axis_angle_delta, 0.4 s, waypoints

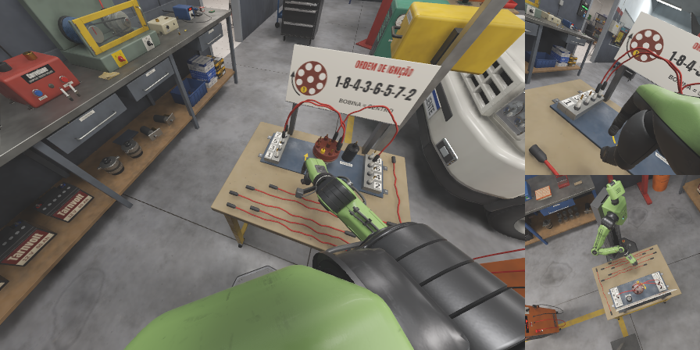R 412 -277 161, 33 3 -94, 87 -39 29, 9, tips 15 29 124, 15 63 125, 6 44 74, -10 40 66. Base. Head -18 56. Camera 117 -23 698, 53 -17 -83, -31 -95 0

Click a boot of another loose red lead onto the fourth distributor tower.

position: 5.2 6.2 -10.8; rotation: 0.84 0.20 -0.51 27.0; gripper: 0.9; thumb: 0.0 0.0 0.0; index: 0.0 0.1 0.0; middle: 0.0 0.0 0.0; ring: 0.0 0.0 0.0
